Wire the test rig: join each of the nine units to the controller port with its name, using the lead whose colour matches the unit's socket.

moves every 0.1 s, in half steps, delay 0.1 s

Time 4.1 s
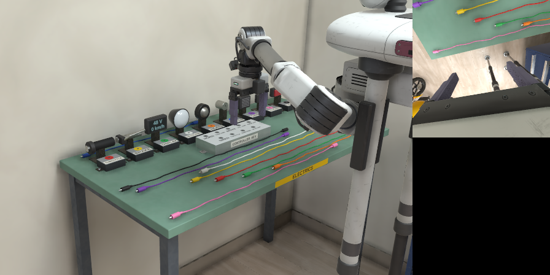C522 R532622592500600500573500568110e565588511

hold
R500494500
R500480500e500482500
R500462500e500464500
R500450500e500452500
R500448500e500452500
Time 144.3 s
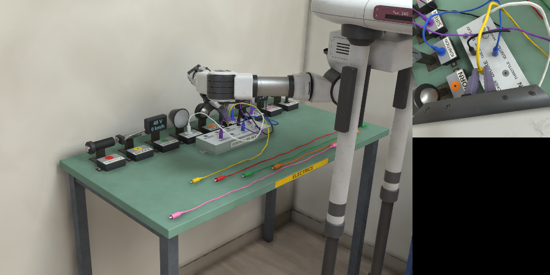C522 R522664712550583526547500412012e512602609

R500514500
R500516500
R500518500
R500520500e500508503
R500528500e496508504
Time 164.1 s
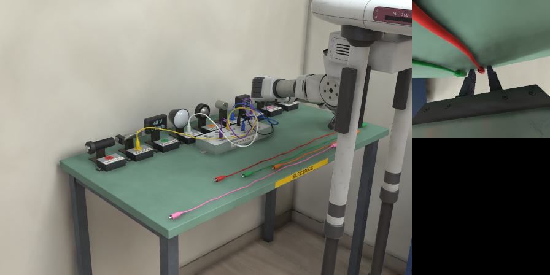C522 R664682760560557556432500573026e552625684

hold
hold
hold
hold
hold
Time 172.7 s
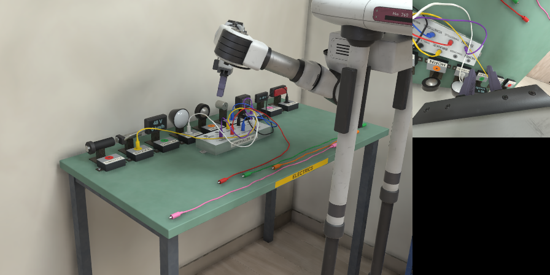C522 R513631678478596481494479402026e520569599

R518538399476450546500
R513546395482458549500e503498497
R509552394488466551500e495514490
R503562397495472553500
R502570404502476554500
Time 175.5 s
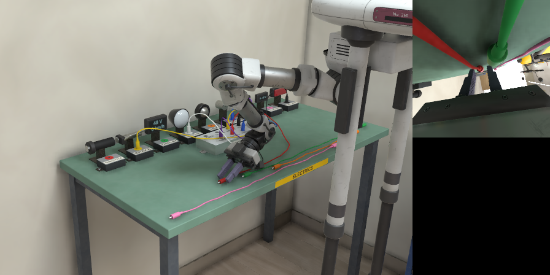C522 R514681614440551438572500430026e515588595

R499502499
R499502499500500500473
hold
hold
hold
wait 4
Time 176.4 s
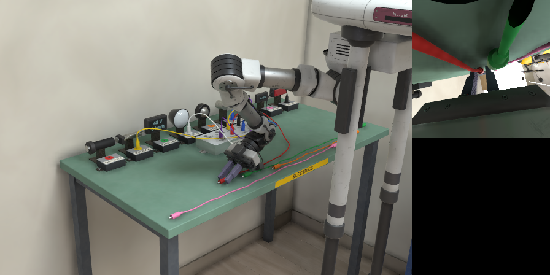C522 R514682614440551438571500430019e515589595

hold
hold
R497480500
R494456500501498501500
R480430504503500508500
R469418507506498514500e524424486
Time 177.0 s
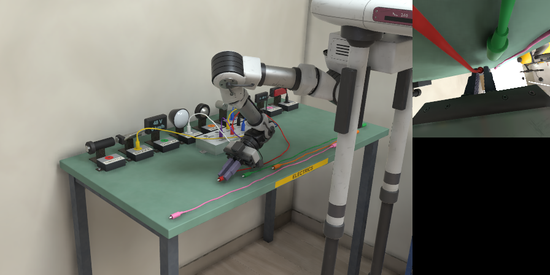C522 R513678614440551438572501430012e516585594

R450412513515488519500
R440412518525474520500
R434422518533464517500
R436432522540460516500e532474442
R433442525544460514500e525504435
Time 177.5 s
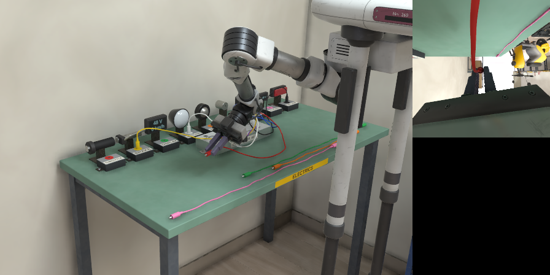C522 R502657617442553438580522444012e524567586

R432450527546460513500e518514443
R429456527547462511500e514512458
R426462530550464511500e510512469
R421468533551466509500e506520470
R415476533553470511500e502528474
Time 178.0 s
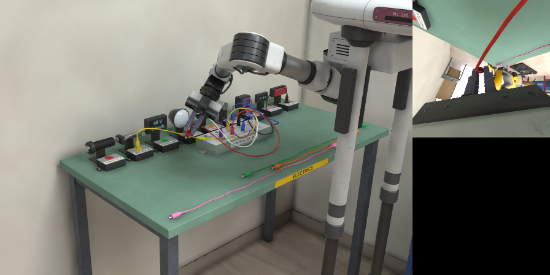C522 R484644624457572446589544488012e528569573

R408482532553474508500e498536479
R402488532554476507500e494546480
R398494531555480508500e494552480
R396498529557484509500e494556480
R396498526558490508500e496564477
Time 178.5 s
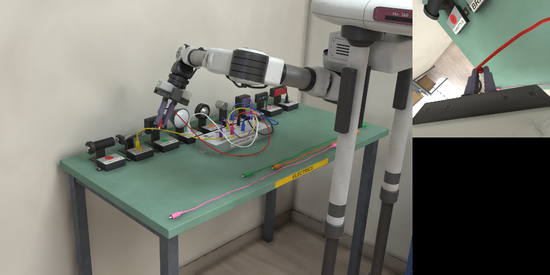C522 R461639632462589475584545531012e528579568

R398496525560494506500e495570482
R393498524558498505500e493572493
R390500524557502504500e485572510
R389516528552504500500e472576536
R395536531545502493500e465574564
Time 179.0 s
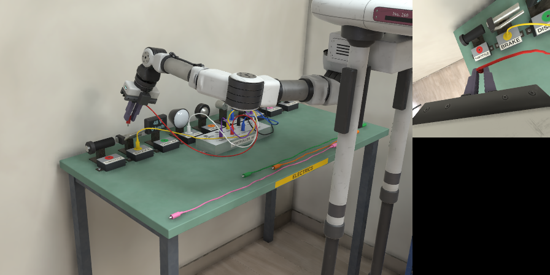C522 R437638638459590514580528553012e525595567

R425574531532500486500e463564575
R456602527519500482500e473558570
R481602520509500487500
R493588513504498493500
R500568506500498497500
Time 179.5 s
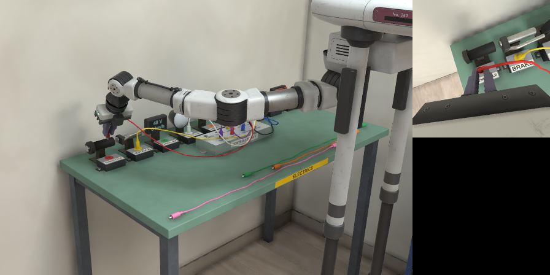C522 R417656645469585542582501558012e518611582

R500550503
R501526501
R501510501
hold
hold
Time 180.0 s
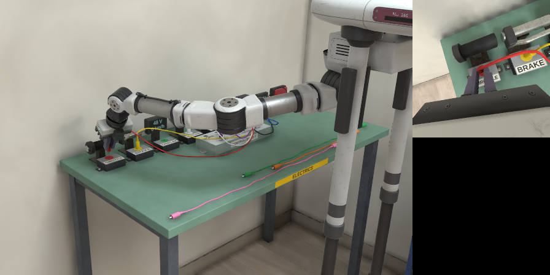C522 R417666646470586542581500558012e518617584

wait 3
R500508500
R500516500
R499520501
R499516501
R500514500
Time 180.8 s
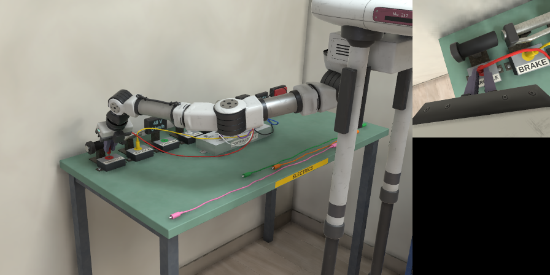C522 R417669646470586542581500558012e518618585

R501514499
R501518499
R500522500
R500534500e499508507
R500544500
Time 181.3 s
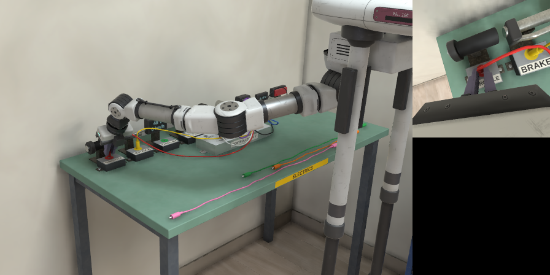C522 R417671646469585542581500558012e518620585

R500538500
hold
hold
R500520500
R500504500496500496514
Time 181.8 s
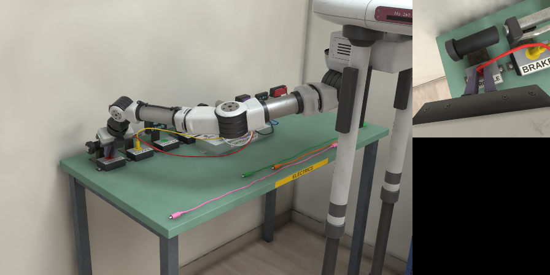C522 R417673646469584544581500558012e518621585

R500500500
hold
hold
R500498500
hold
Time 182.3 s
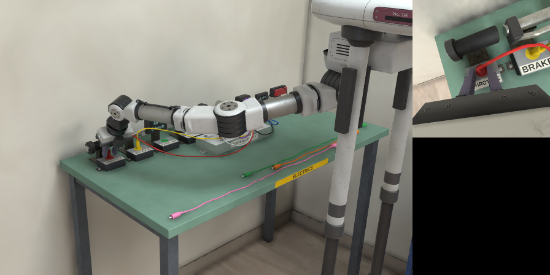C522 R417673646470586542581500558026e518620586

hold
hold
R501496499
R505480494
R509458487
R516432477496500496500e500458473
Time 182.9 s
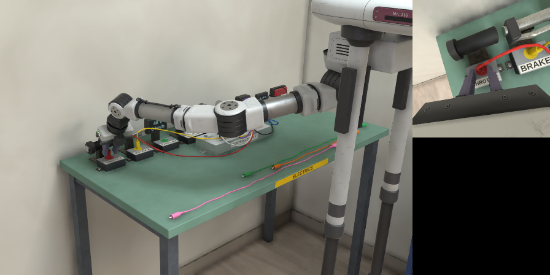C522 R417671645470586542581500558026e518619585

R521416468488500492500
R527398465480500484500
R534388466471502478500
R543378477467502477500e488400533
R552382491465506479500e490402540
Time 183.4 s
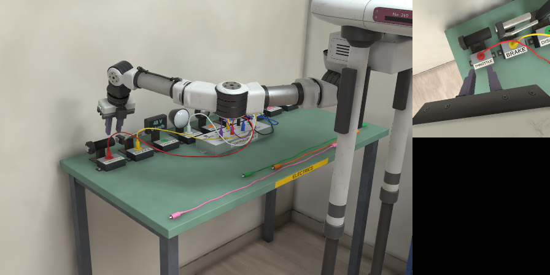C522 R424646637480594528582500558026e518604582

R565400509463522490500e499420521
R577426526463542501500e511438494
R589458536469556510500e520456467
R594476543475564512500e523468458
R596494546478568515500e522482455
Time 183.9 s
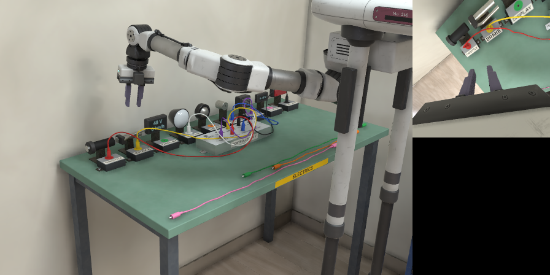C522 R443627642485599503594514530026e519585582

R592502548479570516500e519484465
R587506551479572516500e515486475
R580506552478572515500e511484485
R576506554478572518500e507486493
R573506557479572519500e506486497
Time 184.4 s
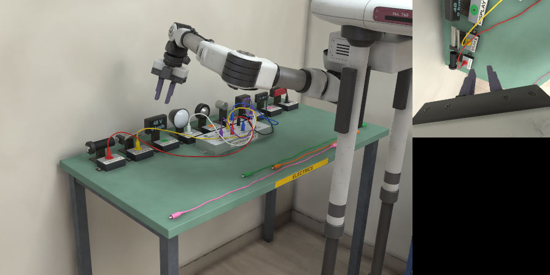C522 R465627654470595498590527466026e524581574

R570506560481574518500e504488498
R570506563482572516500e502488504
R570506565484572518500
R573504568485572519500
R575504569485572522500
